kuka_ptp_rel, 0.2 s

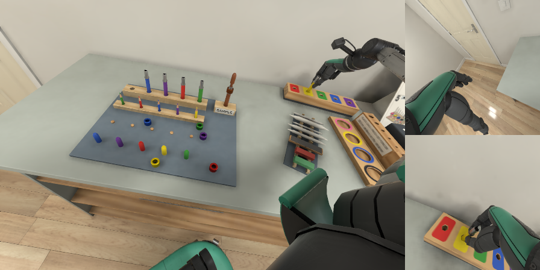R joints 114 95 -101 52 93 -50 7, 407 -813 890, 14 7 -99, 67 -74 4, 3, tips 15 34 125, 16 58 126, 6 45 63, -10 43 56, -22 42 51. L joints 146 48 -76 81 83 -115 45, 484 288 1290, 0 0 -100, -95 -30 0, 96, tips 15 12 123, 21 -106 124, 4 -106 125, -13 -107 122, -28 -104 102. Torso joints 171. Base. Head -32 39. Camera 165 -46 1209, 50 -42 -76, -52 -84 12

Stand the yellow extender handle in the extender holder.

R: PTP_REL {A1 0.22, A2 0.12, A3 0.67, A4 0.24, A5 -0.72, A6 -0.66, A7 0.20}
R: GRIP(4.0)
R: SET_thumb({thumb_x 0.0, thumb_y -2.1, thumb_z 0.1})
R: SET_index({index_x 0.0, index_y 3.7, index_z 0.6})
L: PTP_REL {A1 0.01, A2 0.07, A3 0.01, A4 0.04, A5 0.01, A6 0.00, A7 -0.02}
